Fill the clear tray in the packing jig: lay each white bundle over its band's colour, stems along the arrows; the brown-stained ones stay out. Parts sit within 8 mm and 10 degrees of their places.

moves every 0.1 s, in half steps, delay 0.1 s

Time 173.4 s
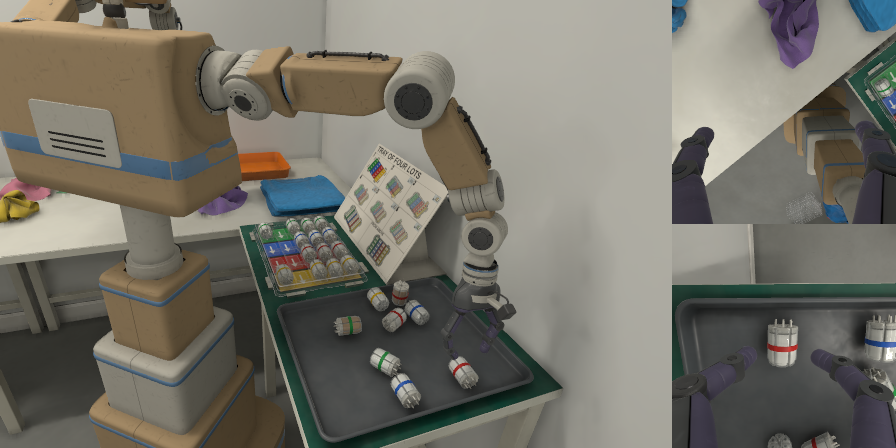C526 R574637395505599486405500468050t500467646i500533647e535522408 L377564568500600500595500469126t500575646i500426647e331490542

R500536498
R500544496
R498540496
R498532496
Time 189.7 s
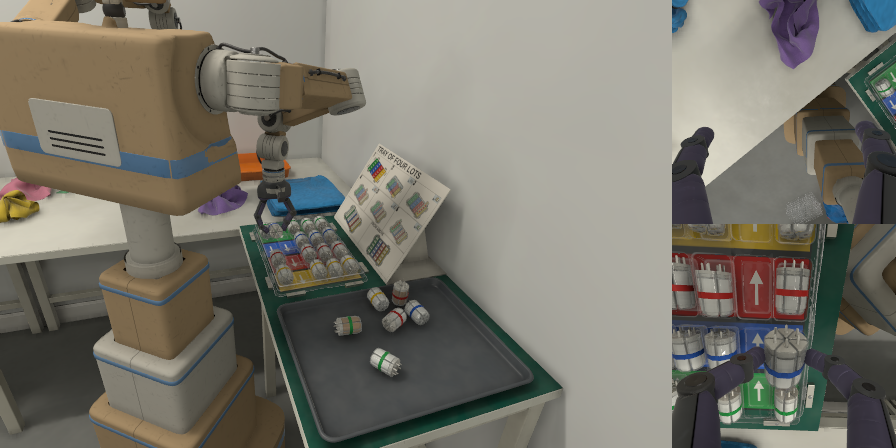C526 R461635509501600498407500464033t500476646i500525646e504538497 L377564568500600500595500469126t500575646i500426647e331489542

R484510522502500500500
R495508507
hold
hold
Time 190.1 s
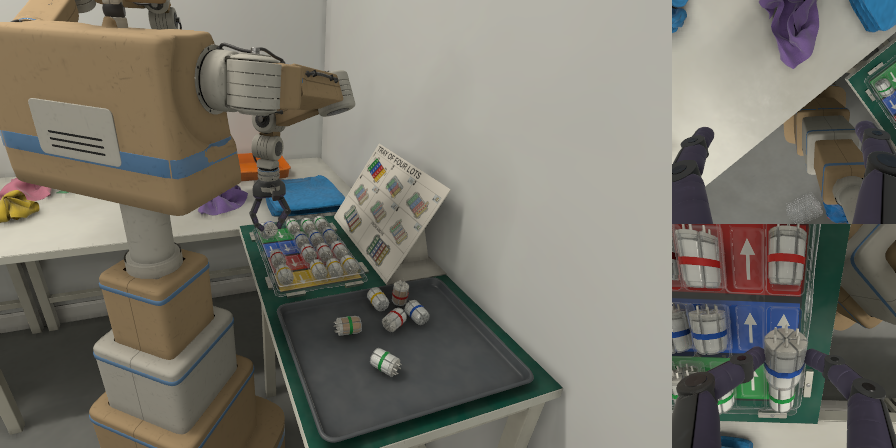C526 R459637512501600498407500464033t500476646i500525646e501539499 L377564568500600500595500469126t500575646i500426647e331489542

hold
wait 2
R504496496
hold
hold
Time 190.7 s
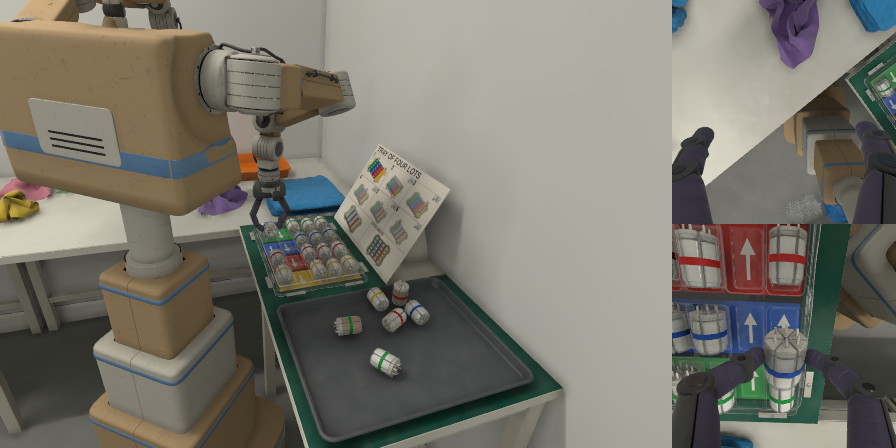C526 R459637512501600499407500464033t500476646i500525646e502539498 L377564568500600500595500469126t500575646i500426647e331489542

hold
R500508498
R500520498
R500528498
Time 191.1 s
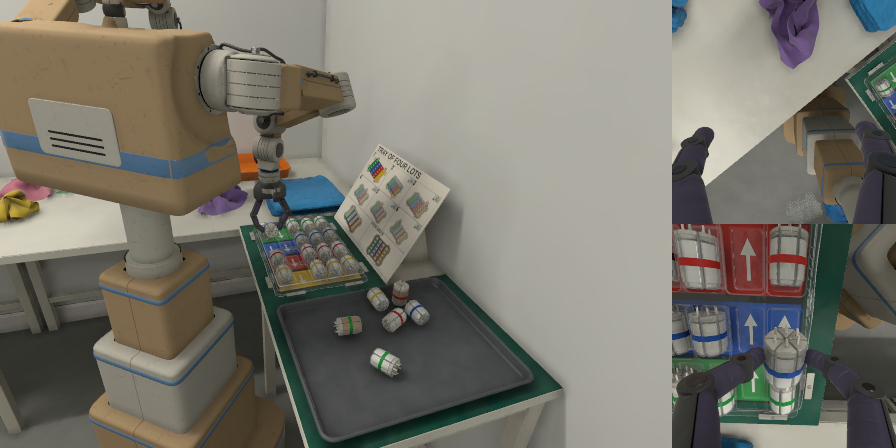C526 R459640512501600498407500464033t500476646i500525646e501541498 L377564568500600500595500469126t500575646i500426647e331489542

R500534498
R500530498500500500500
R502522498
R500514498
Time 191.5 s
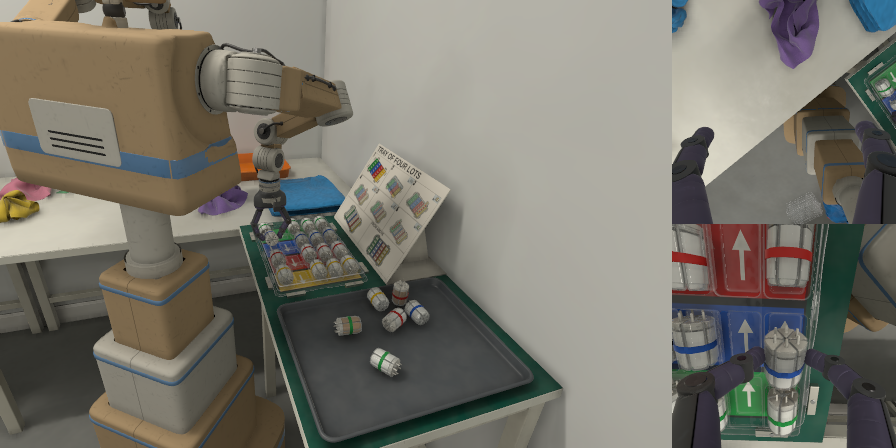C526 R459646512501600498407500464033t500476646i500525646e500545498 L377564568500600500595500469126t500575646i500426647e331489542

R500508496
R500502496
hold
hold
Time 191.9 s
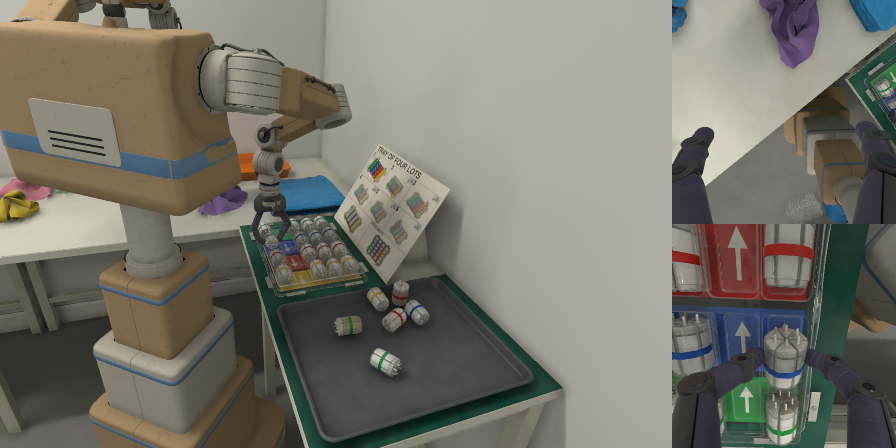C526 R459648512501600498407500464033t500476646i500525646e500546498 L377564568500600500595500469126t500575646i500426647e331489542

R502498498t500509498i500486496
R502498496t500503499i500495499
R502496496t500499500i500501500
R500492496t500497500i500503500
R502478496t500495500i500505500
R507462489500502500500t500483500i500516500
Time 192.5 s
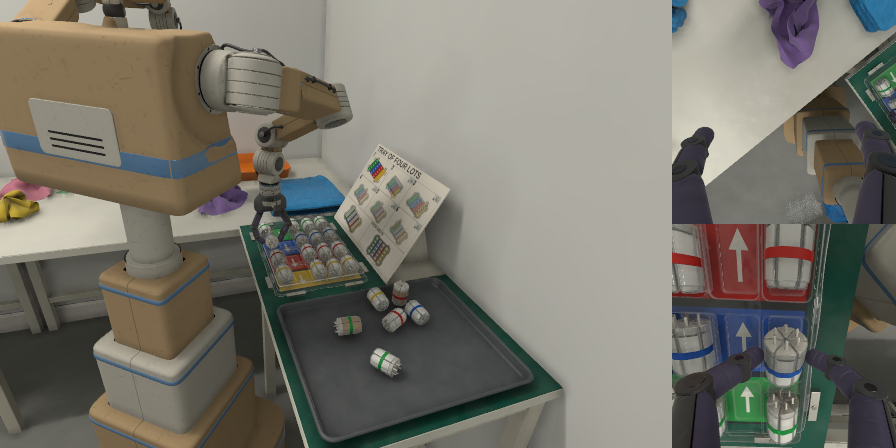C526 R460646511501600498407500464040t500472646i500528646e501545497 L377564568500600500595500469126t500575646i500426647e331489542

R526452461498510502500t500486500i500513500
R548448430498518502500t500491500e570466464
R564464406498524504500e582474444
R572482393498528504500i500501500
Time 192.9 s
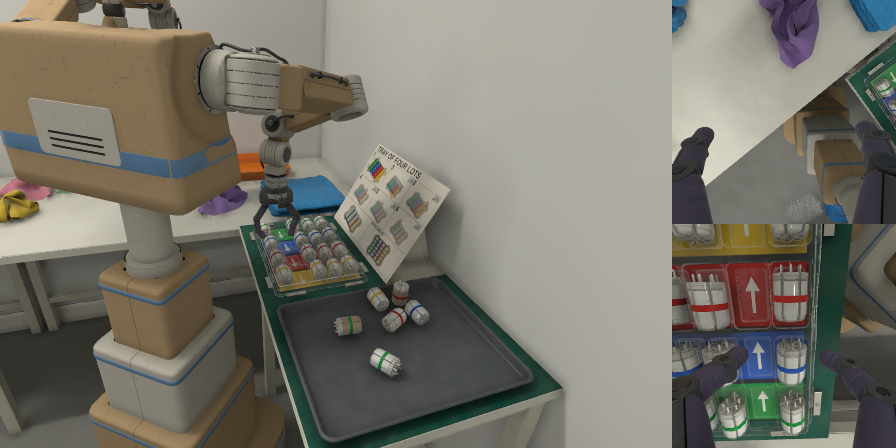C526 R469637498499600498403498475066t500458646i500541647e514539490 L377564568500600500595500469126t500575646i500426647e331489542

R574494391498528504500
R574496391498528504500
R574498391498526504500
R570500391499526506500
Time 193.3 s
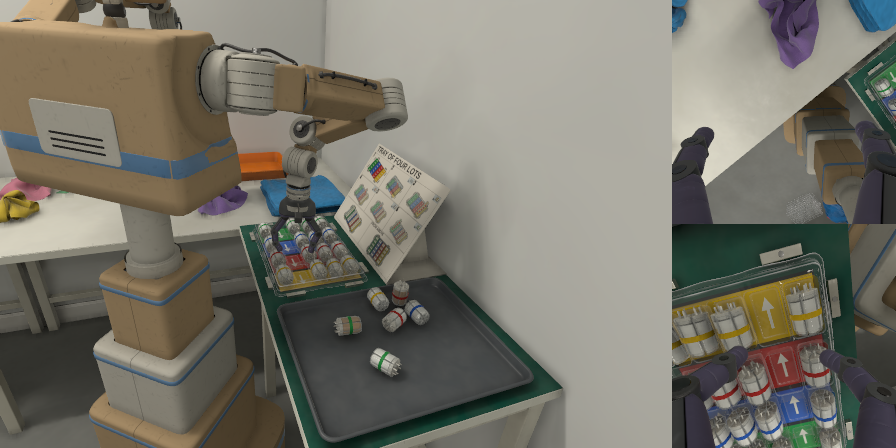C526 R485636475495600499400495496066t500458646i500541647e534539464 L377564568500600500595500469126t500575646i500426647e331489542

R570498393501528506500
R574498389500528504500
R572498391500526504500
R572498391500528504500
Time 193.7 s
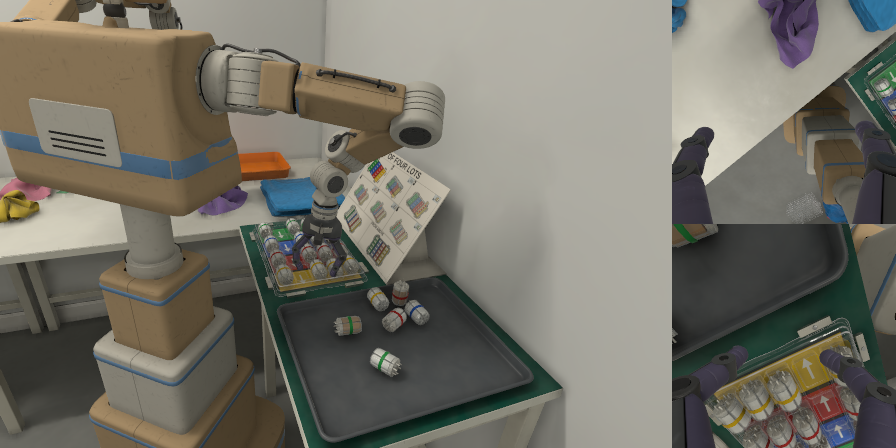C526 R502636449490599501402490518066t500458646i500541647e539533421 L377564568500600500595500469126t500575646i500426647e331489542

R574496391502528504500
R574496391502528504500
R572498393502526502500
R572498389500528502500
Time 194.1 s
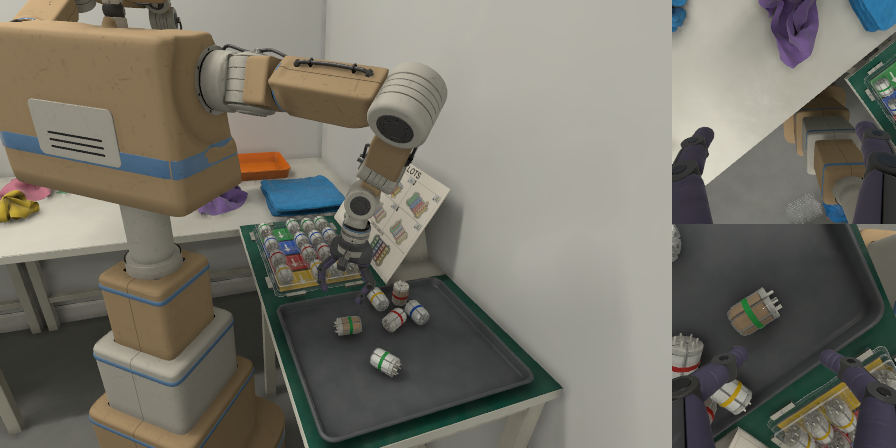C526 R519636425488599505409487538066t500458646i500541647e526523391 L377564568500600500595500469126t500575646i500426647e331490542

R568498393502528504500e454474447
R567496398502526504500e463486462
R562496408502522502500
R550496424500518502500
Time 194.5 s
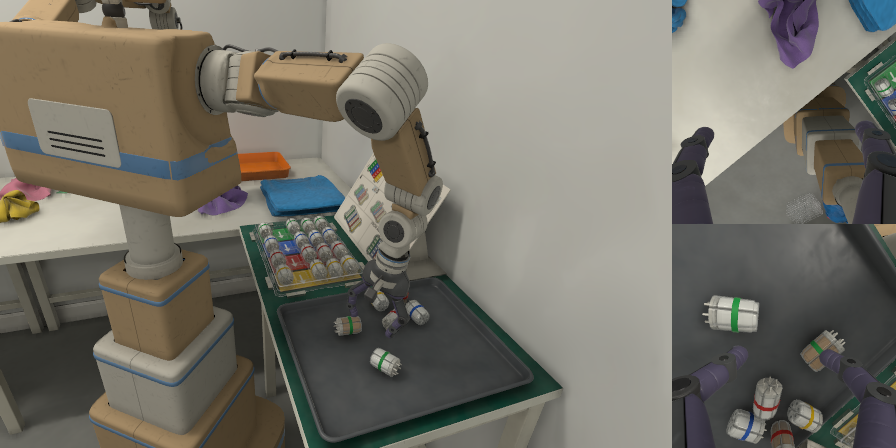C526 R533636404486599509417483554066t500458646i500541647e518519383 L377564568500600500595500469126t500575646i500426647e331490542

R532498448500514500500
R517498470500508500500
R506496485
hold
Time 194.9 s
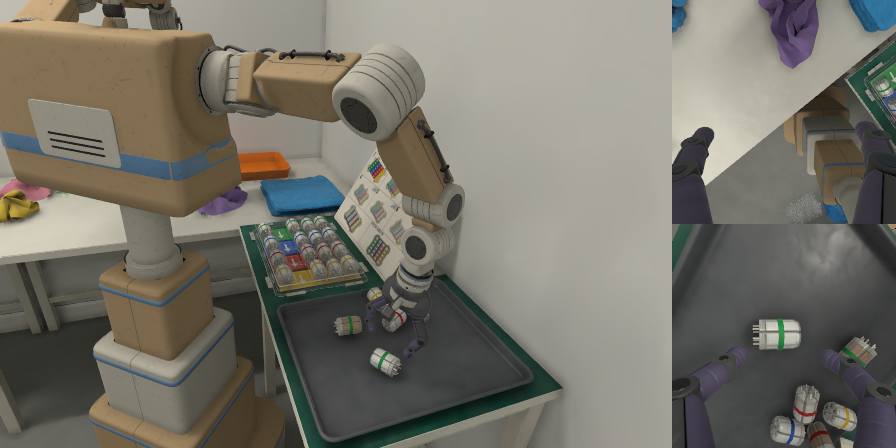C526 R537636399486598510420483558066t500458646i500541647e518519382 L377564568500600500595500469126t500575646i500426647e331490542

R498498500500500498500
R498498500
R498500498
R498508498
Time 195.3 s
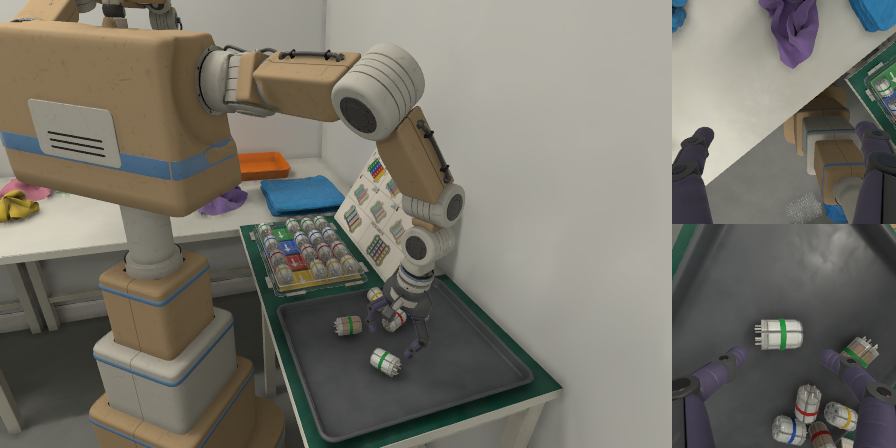C526 R537636399486599510420483558066t500458646i500541647e517519382 L377564568500600500595500469126t500575646i500426647e331490542

R498518500
R496532500
R496540500
R498536500
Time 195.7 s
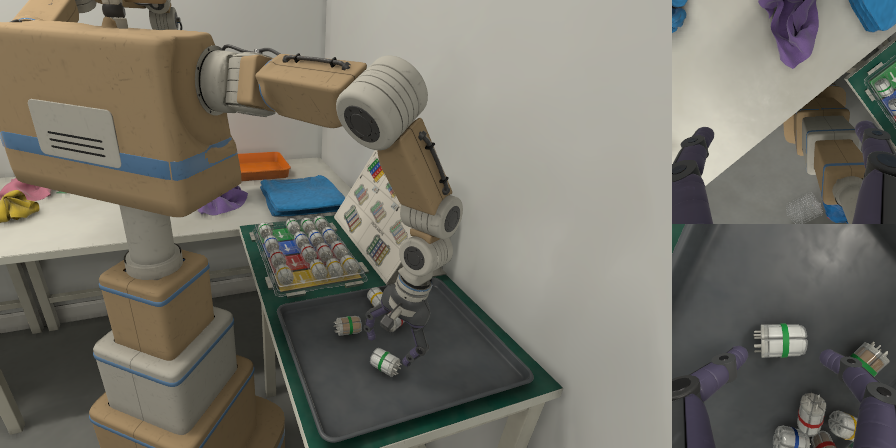C526 R536643399486599510420483558066t500458646i500541647e520524384 L377564568500600500595500469126t500575646i500426647e331490542

R498528498
R496518498
R496510500
hold
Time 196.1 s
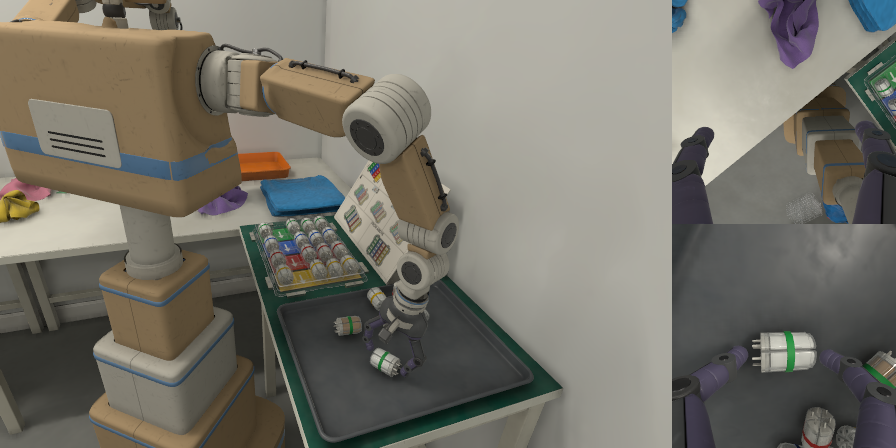C526 R536649399486599510420483558066t500458646i500541647e521528386 L377564568500600500595500469126t500575646i500426647e331490542

hold
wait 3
R496496498
R494496501
hold
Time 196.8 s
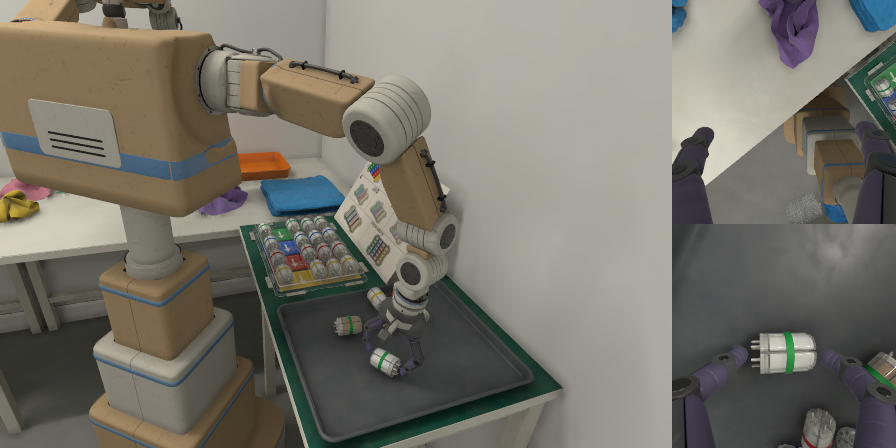C526 R536648400486599510420483558066t500458646i500541647e521528385 L377564568500600500595500469126t500575646i500426647e331490542

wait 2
Rt500505500i500495500
hold
R498498498t500505500i500495500
Rt500505500i500495500
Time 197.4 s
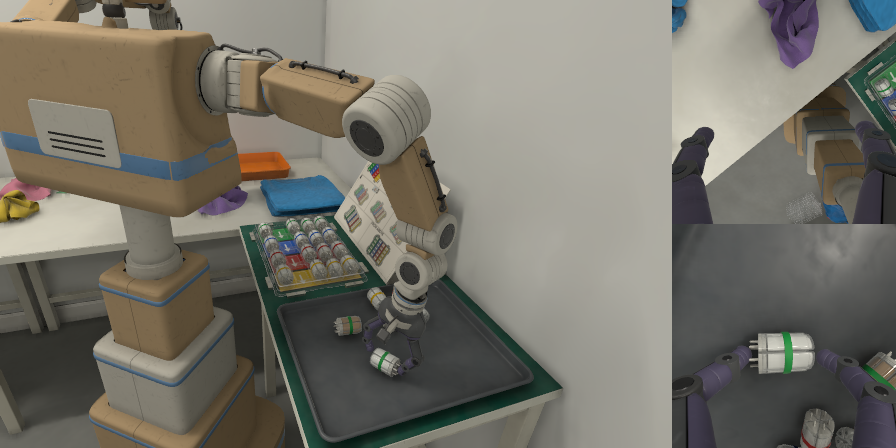C526 R536648399486599510420483558057t500463646i500537647e521528385 L377564568500600500595500469126t500575646i500426647e331490542

Rt500505500i500495500
Rt500505500i500495500
Rt500502499i500497499
Rt500505499i500491499
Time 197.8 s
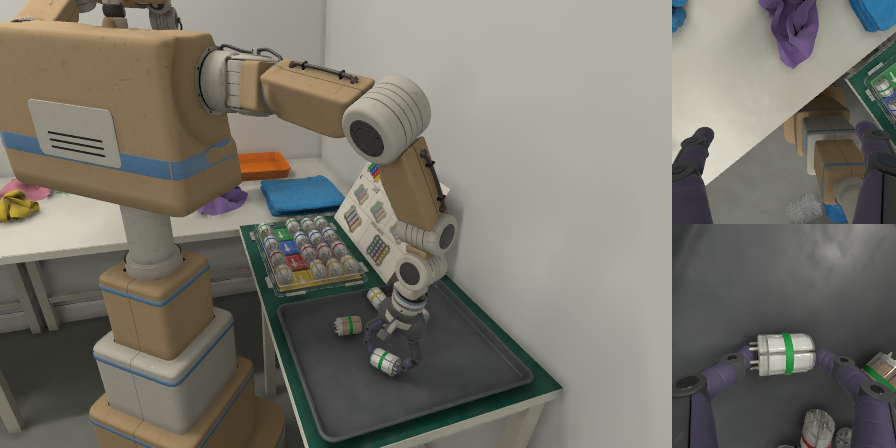C526 R536648399486599510420483558050t500467646i500534647e521528385 L377564568500600500595500469126t500575646i500426647e331490542

Rt500508498i500486497
Rt500509498i500485497
R498486498t500511498i500484497
R498470498
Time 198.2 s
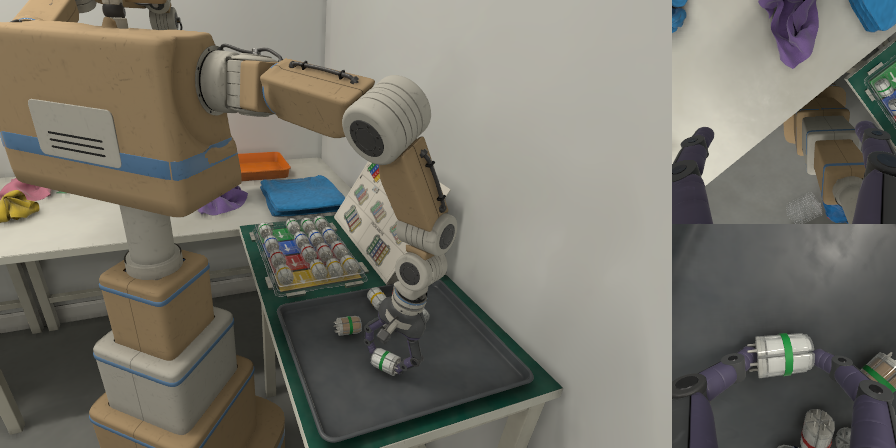C526 R536648399486599510420483558048t500468646i500532646e521527385 L377564568500600500595500469126t500575646i500426647e331490542

R488452516500504500500
R473436543500506498500e478460480
R458440571500508498500e482468486
R446460595498512498500e498488498
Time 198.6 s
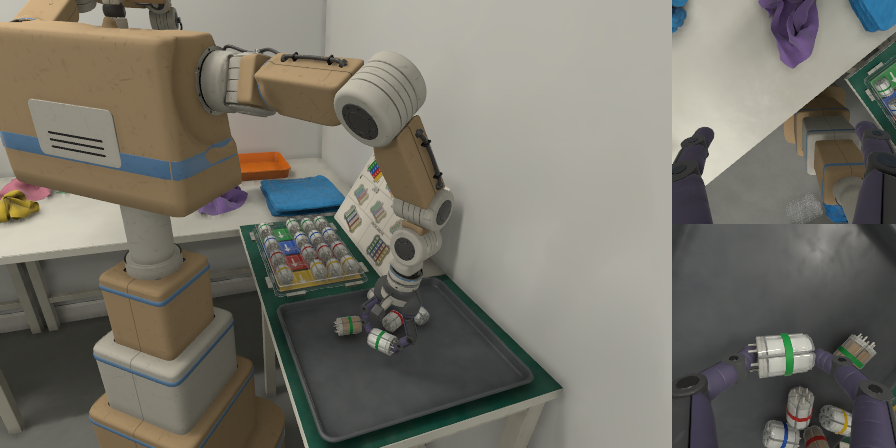C526 R531636408488599510422485561047t500468646i500532647e517520382 L377564568500600500595500469126t500575646i500426647e331490542

R438480608498514498500e518514518
R438492612498512498500
R436496612498512498500
R436496610500514498500
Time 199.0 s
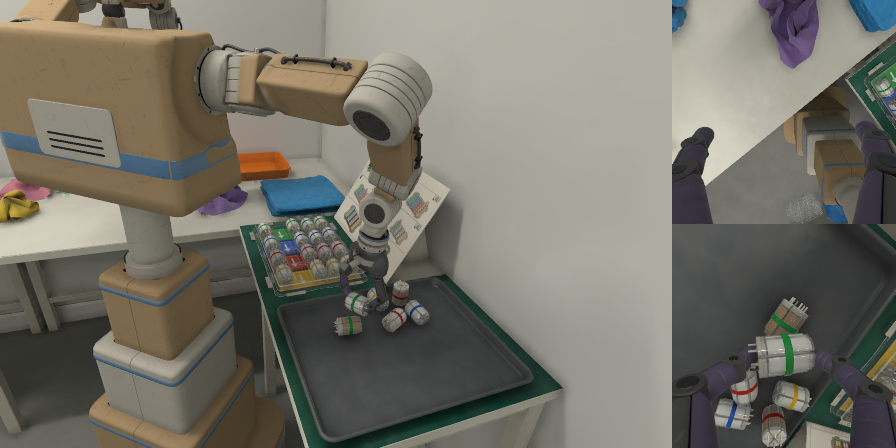C526 R518634432491599508428488569047t500468646i500532647e525524389 L377564568500600500595500469126t500575646i500426647e331490542

R436496610500514498500
R436496610498514498500
R437496614498514498500
R436498612498514498500
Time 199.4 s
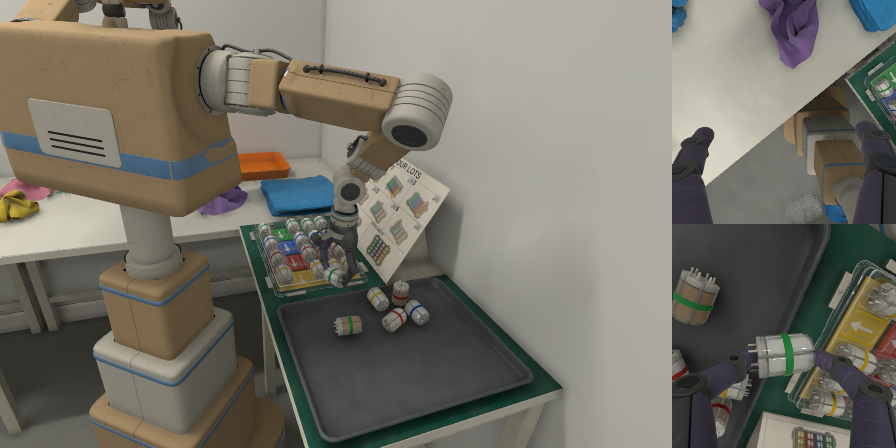C526 R505634457494600508436490576047t500468646i500532647e538532417 L377564568500600500595500469126t500575646i500426647e331490542

R436498610498514498500e510528690
R436496612498514498500
R438494610498514496500
R434496610496514496500
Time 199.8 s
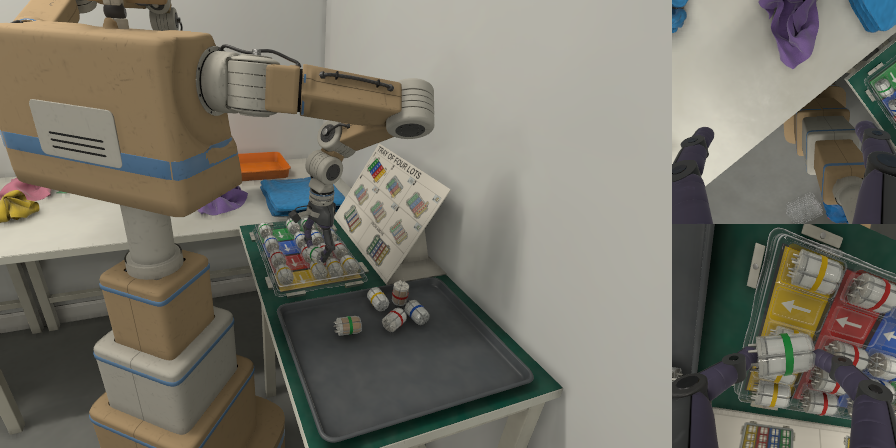C526 R491634484497600506444493583047t500468646i500532647e537537456 L377564568500600500595500469126t500575646i500426647e331490541

R434496610496514498500
R436496610498514498500
R434496612498512498500
R434496612498512498500
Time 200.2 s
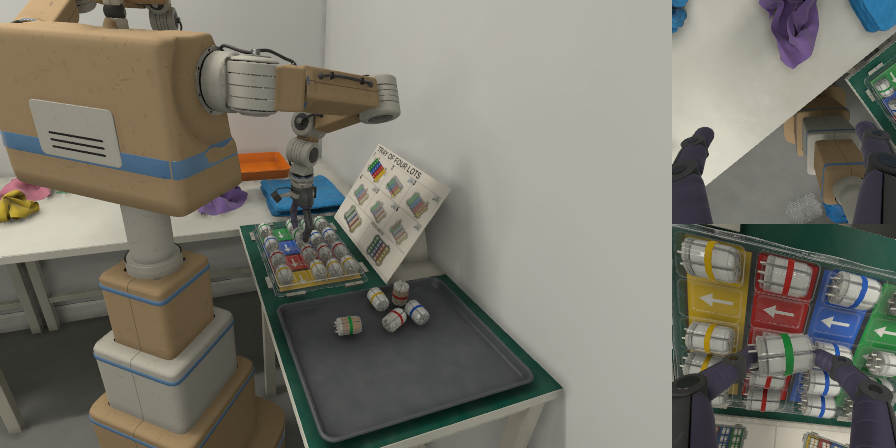C526 R479634506498600503452497588047t500468646i500532647e521538483 L377564568500600500595500469126t500575646i500426647e331490541

R438498608498514498500e412498579
R440498606498514498500
R443500599500512498500
R451504582500510500500
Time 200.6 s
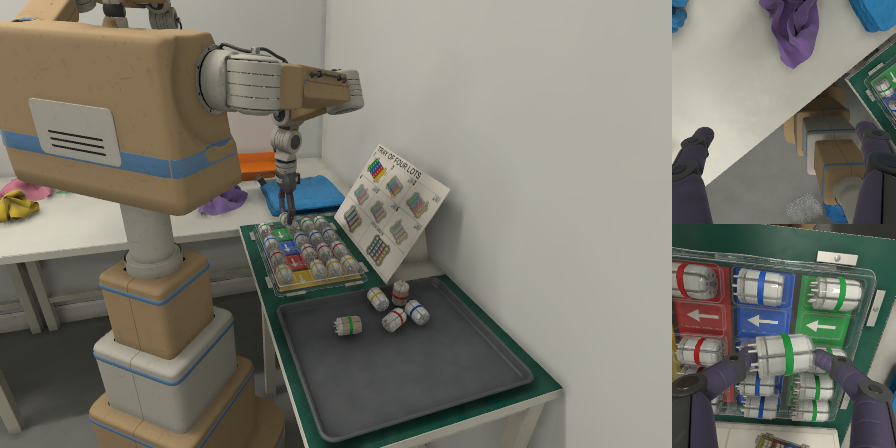C526 R465635531500600500462500592047t500468646i500532647e501538499 L377564568500600500595500469126t500575646i500426647e331489542

R468506558500506500500
R484510532
R495510513
R500504502504502500500
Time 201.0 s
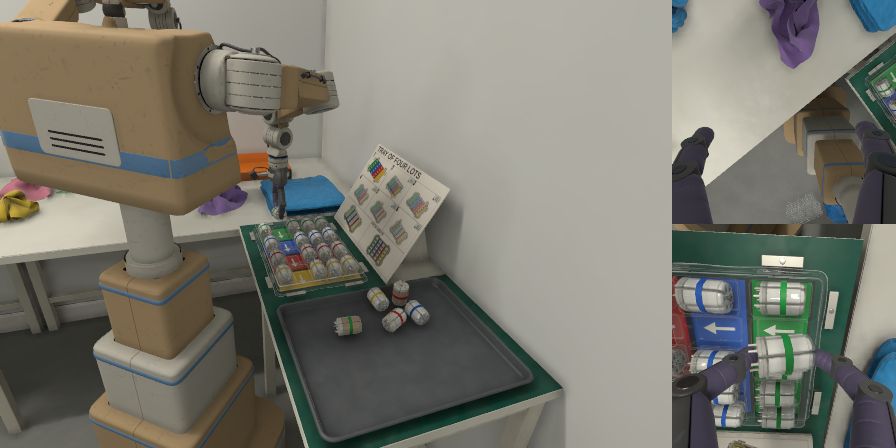C526 R461637538500600499463500593047t500468646i500532647e491540503 L377564568500600500595500469126t500575646i500426647e331489542

hold
hold
hold
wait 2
R504498496
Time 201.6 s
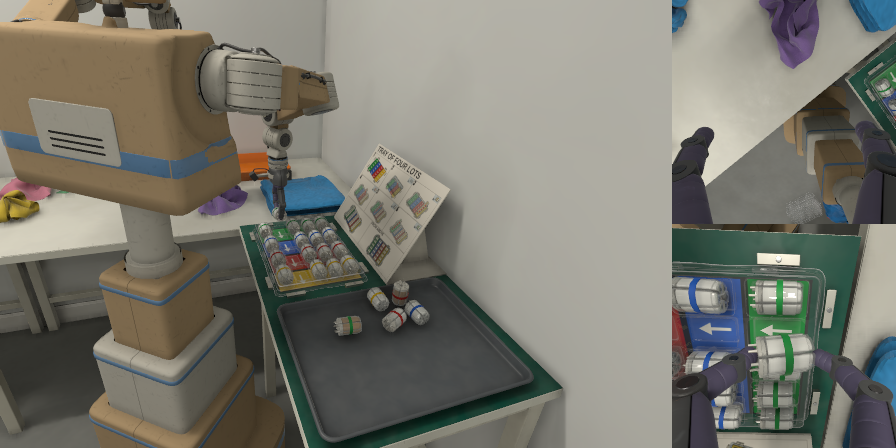C526 R461637538500600501464499593047t500468646i500532647e492540503 L377564568500600500595500469126t500575646i500426647e331489542

hold
hold
hold
R500506496498500498500
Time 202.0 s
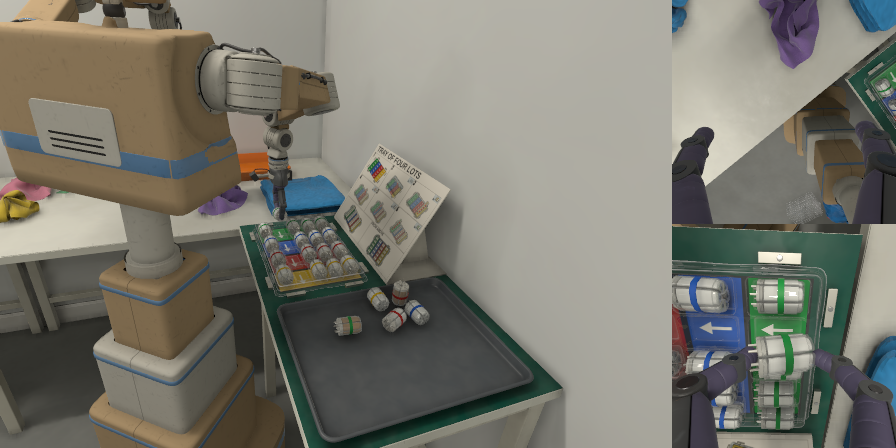C526 R462637538500600501464499593047t500468646i500532647e492540502 L377564568500600500595500469126t500575646i500426647e331489542

R500518496
R500528496
R502532496
R502530496
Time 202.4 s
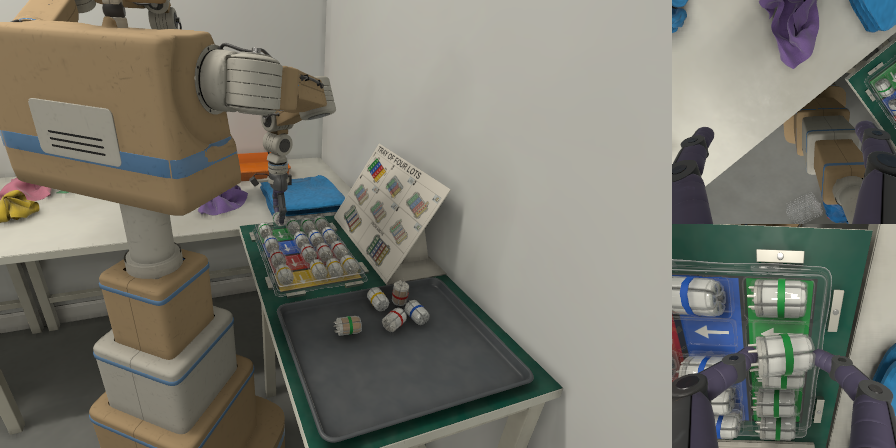C526 R462644538501600499464501593047t500468646i500532647e489544502 L377564568500600500595500469126t500575646i500426647e331489542

R502524498
R500514498
R500508496
hold
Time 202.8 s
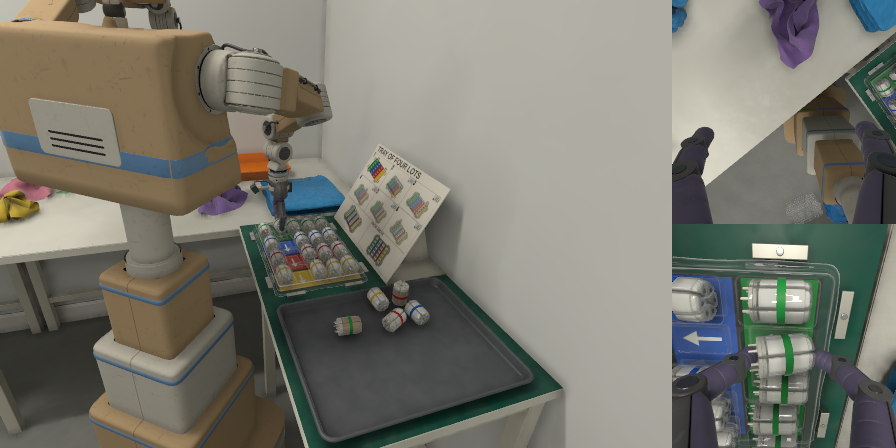C526 R462648538501600499464501593047t500468646i500532647e488547502 L377564568500600500595500469126t500575646i500426647e331489542

hold
R501498494t500507499i500488497
R503498492t500502500i500496500
R505498489t500499500i500501500
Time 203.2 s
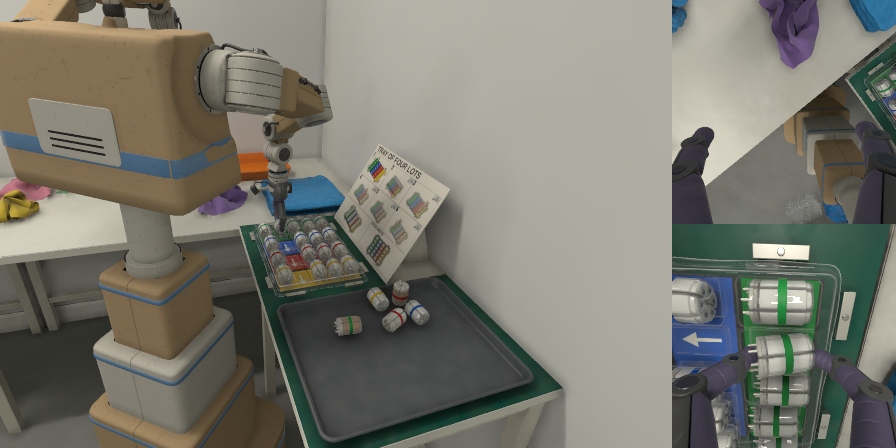C526 R462648537501600500464500593048t500468646i500533647e489547502 L377564568500600500595500469126t500575646i500426647e331489542

R505496489t500497500i500503500
R503496490t500495500i500504500
R501490492t500491500i500508500
R501476494t500493500i500506500
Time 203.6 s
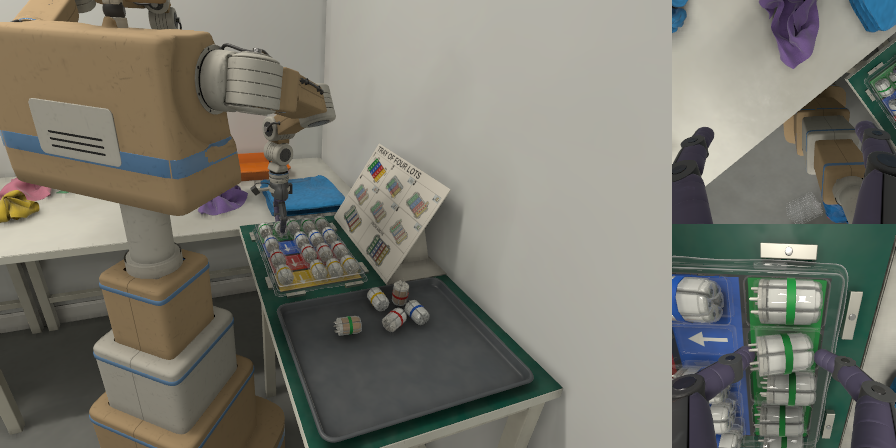C526 R462646536501600500464501593062t500461646i500539647e490547501 L377564568500600500595500469126t500575646i500426647e331489542

R507462491500502500500t500496500i500503500e518472500
R528454463502510500500e558466483
R551452432502518502500e592468463
R568464412502524502500
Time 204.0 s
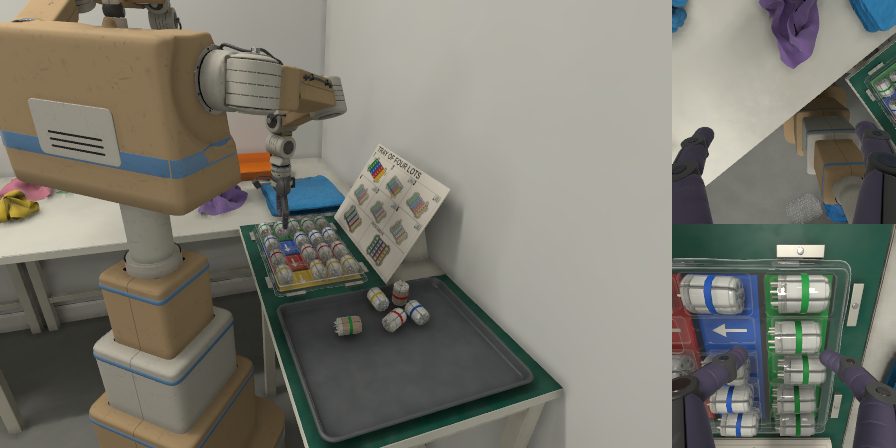C526 R470637527500600502473498596066t500459646i500541647e503541498 L377564568500600500595500469126t500575646i500426647e331489542

R577480401504526502500
R579492396504528502500
R579496396502528502500
R579498396502528502500
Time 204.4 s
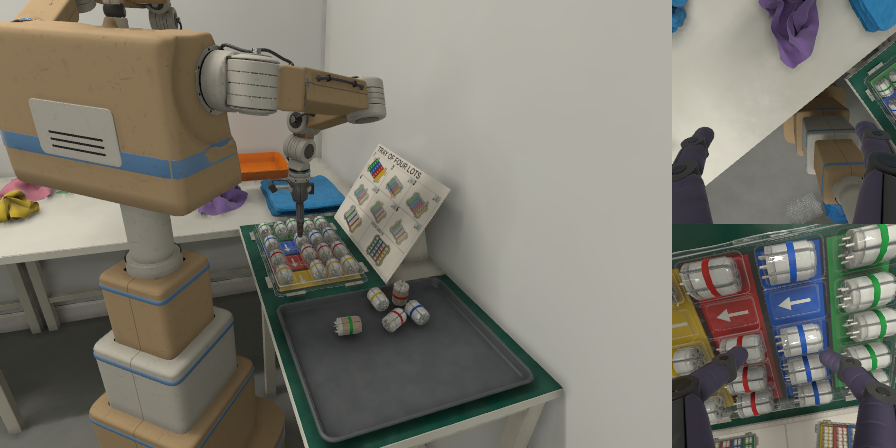C526 R487636505500600505493495600066t500458646i500541647e524540479 L377564568500600500595500469126t500575646i500426647e331489542

R577500399504528500500e568490393
R575500399504528500500
R573498401502528500500
R575498399504528500500
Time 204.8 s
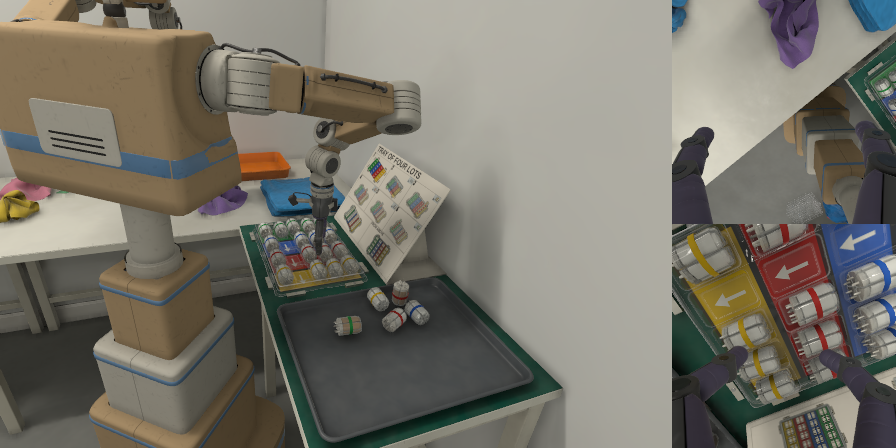C526 R501636486501600508512492599066t500458646i500541647e538538452 L377564568500600500595500469126t500575646i500426647e331489542

R575498399504528500500
R575498399504528498500
R575496399504528498500
R575496401504528498500
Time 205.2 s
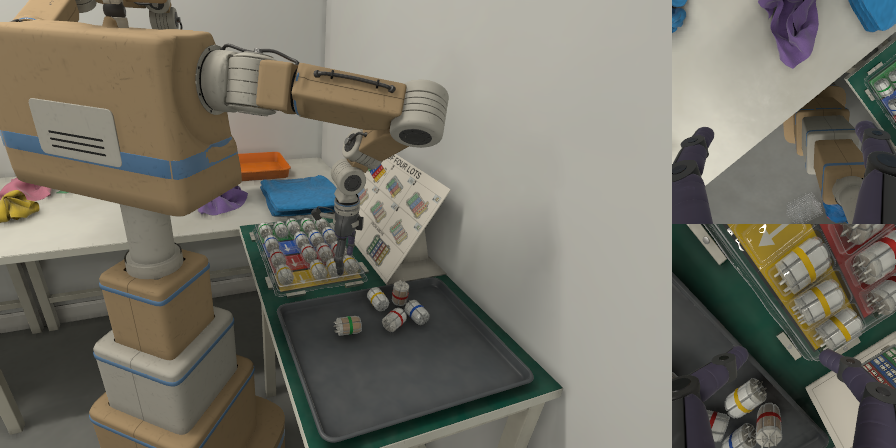C526 R518636464504599511533489594066t500458646i500541647e539532419 L377564568500600500595500469126t500575646i500426647e331489542

R575498399504528498500
R571498403506526497500e458470396
R572496405506526497500e456478412
R561496416504524498500e460480436
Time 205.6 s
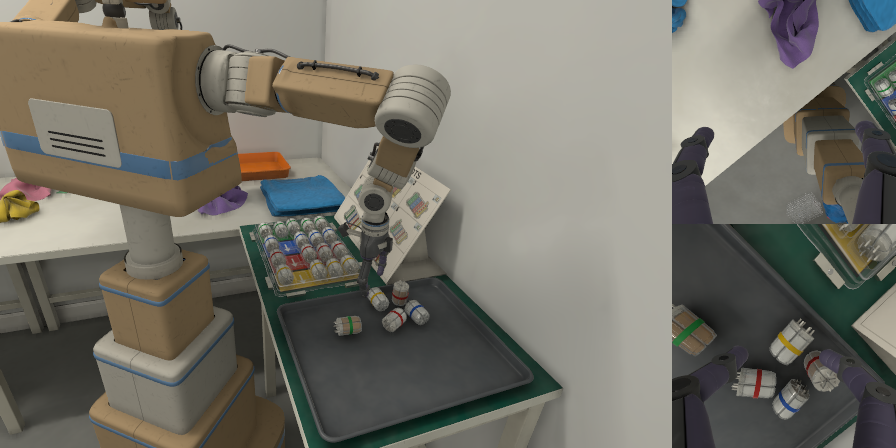C526 R537636440508599513553485584066t500458646i500541647e529525396 L377564568500600500595500469126t500575646i500426647e331490542

R549496432502520498500e473488461
R533498452502514498500e483492478
R519498474502508498500e493494491
R507496487e495500494
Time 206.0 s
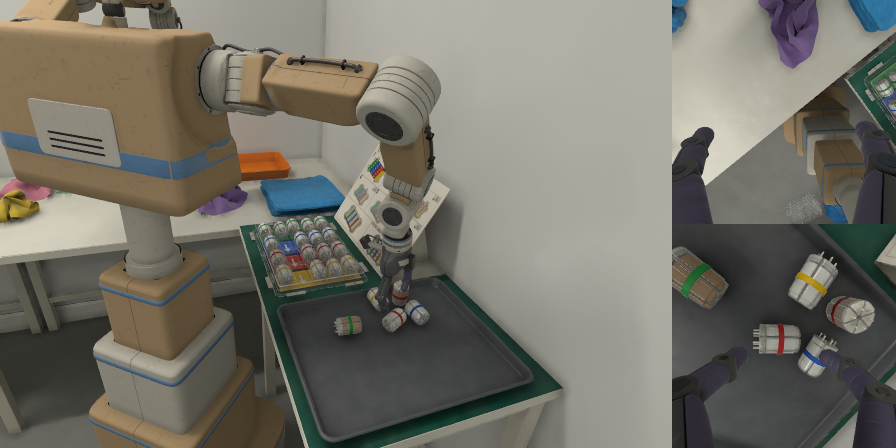C526 R543636432510599513560483578066t500458646i500541647e525523390 L377564568500600500595500469126t500575646i500426647e331490542

hold
hold
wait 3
R496498500
R494498503
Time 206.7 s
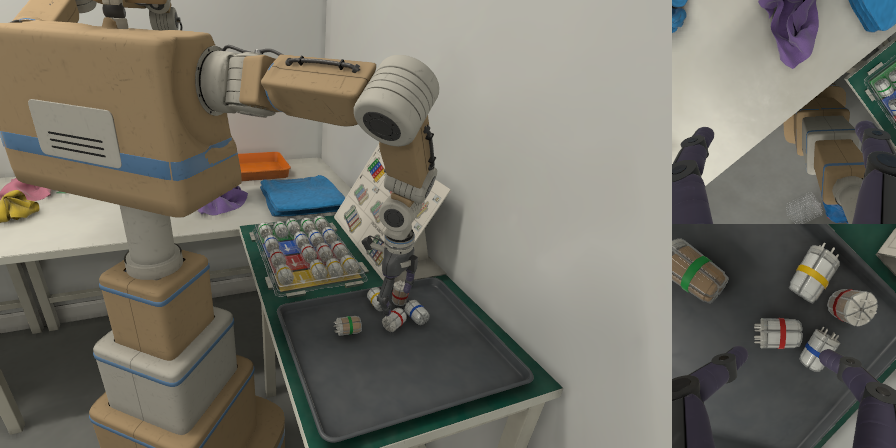C526 R543636431510599513560483578066t500458646i500541647e525523389 L377564568500600500595500469126t500575646i500426647e331490542

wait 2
R498496498
hold
R498500498
R498510498500504500500
